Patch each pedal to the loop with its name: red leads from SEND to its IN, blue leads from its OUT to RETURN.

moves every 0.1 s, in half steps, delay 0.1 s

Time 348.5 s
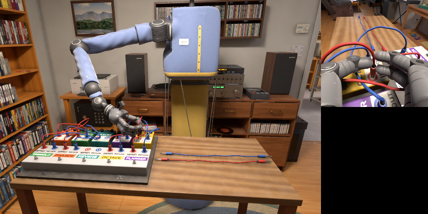C518 R473601476583542462458500409004t500484659i515508661m485514660e369506594

Rt500504498i500497498m500496499
Rt500513493i500492494m500490495
Rt500519489i500487491m500485492
Rt500515492i500490494m500488494
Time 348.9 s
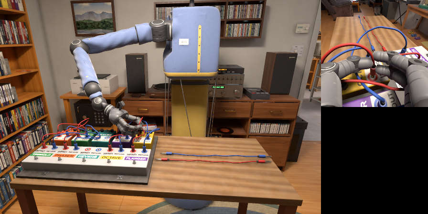C518 R473601476583542462458500409000t500487658i515505659m485513660e369506594

Rt500515491i500489494m500486493
R503504499t500517489i500488492m500484491
R503506499t500518488i500486491m500482490
R503508499
R503512502
R505520503
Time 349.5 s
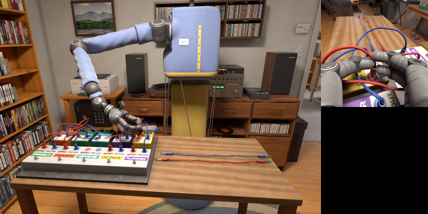C518 R473601476583542462459500409000t500488657i515504659m485513660e369506594

R507526504
R507530504
R505536503
R506536501
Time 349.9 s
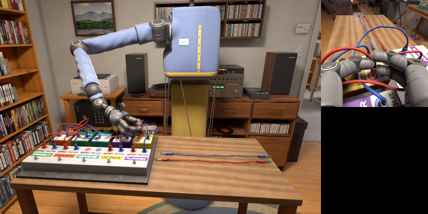C518 R474604476582542462459499409000t500489657i515503658m485514660e370507594

R506532501
R506530501e499500506
Ri500488493
hold
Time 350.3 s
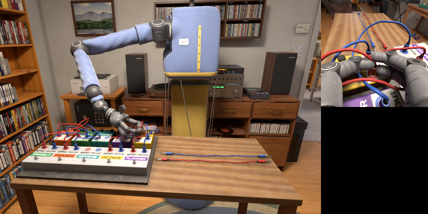C518 R474606476582542462458498409000t500489656i515502657m485514659e370508592

hold
R506520501t500514491i500492495m500483492
R506516501t500504497i500504500m500493497
R506510501t500492502i500516503m500503500
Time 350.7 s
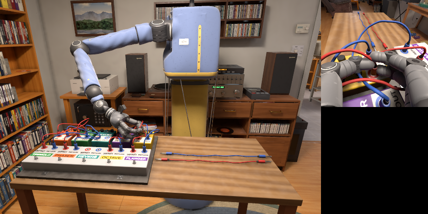C518 R474607476582543462458498409000t500489656i515501656m485514659e370507592

R503506502t500488503i500520504m500507501
R497500505t500487504i500520504m500507501
R487492506t500490502m500506501
R476490509t500493501i500503500m500505501
